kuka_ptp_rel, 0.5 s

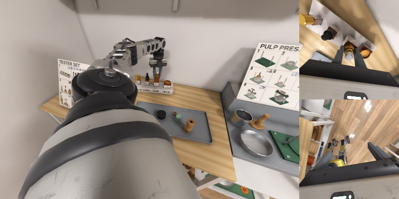R joints -4 121 31 125 -50 91 -135, 292 -278 362, 0 0 -100, 0 -100 0, 110. L joints 69 75 -71 43 87 -86 -130, 373 676 130, -1 0 -100, 99 -13 -1, 31. Torso joints 477. Base. Head 68 43. Camera 71 77 515, 27 67 -69, 93 -38 0

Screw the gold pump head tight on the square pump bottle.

R: PTP_REL {A1 -0.10, A2 -0.06, A3 -0.08, A4 0.15, A5 -0.16, A6 -0.17, A7 0.06}
L: PTP_REL {A1 1.99, A2 0.20, A3 -3.77, A4 0.22, A5 1.49, A6 0.99, A7 -30.99}
L: GRIP(1.5)
SET_torso({t1 1.2})
